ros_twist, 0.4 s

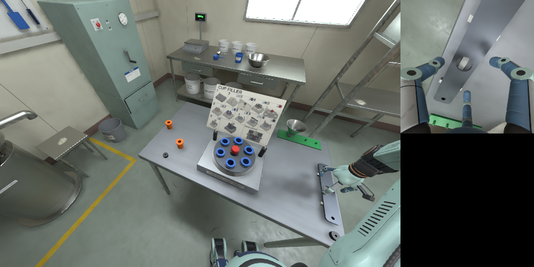R 337 -397 50, 0 0 -100, 36 93 0, 95, tips 0 -56 147, 48 27 147, -48 27 147. Base. Camera 51 216 706, 66 5 -75, 7 -100 0

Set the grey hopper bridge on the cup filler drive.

twist: {linear: {x: -0.009, y: 0.007, z: -0.060}, angular: {x: 0.00, y: 0.00, z: 0.00}}
gripper: {position: 0.095}
thumb: {thumb_x: 0.000, thumb_y: 0.000, thumb_z: 0.000}
index: {index_x: 0.000, index_y: 0.000, index_z: 0.000}
middle: {middle_x: 0.000, middle_y: 0.000, middle_z: 0.000}
cmd_vel: {linear: {x: 0.000, y: 0.000}, angular: {z: 0.000}}
